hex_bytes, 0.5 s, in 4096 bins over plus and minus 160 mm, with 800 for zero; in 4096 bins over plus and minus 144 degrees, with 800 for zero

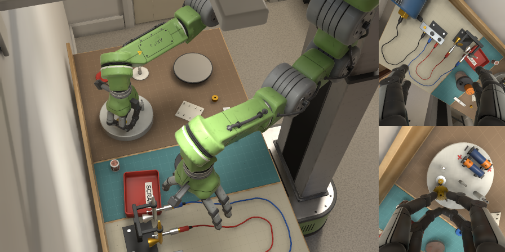R -170 1277 868, 1 100 0, 52 -1 85, 15, tips 18 -16 145, 18 16 145, -18 5 146, -18 -6 146. L 28 1076 521, 0 100 0, -78 0 62, 126, tips 18 74 147, 18 -74 147, -18 -74 147, -18 74 147. Base. Camera 1347, 1 83 56, 100 -1 0

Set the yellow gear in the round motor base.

7FF7F880F8038027F9FE18008008008008008008008008008008008008007FE800800800800000800800800800800800800800800800800800800800800
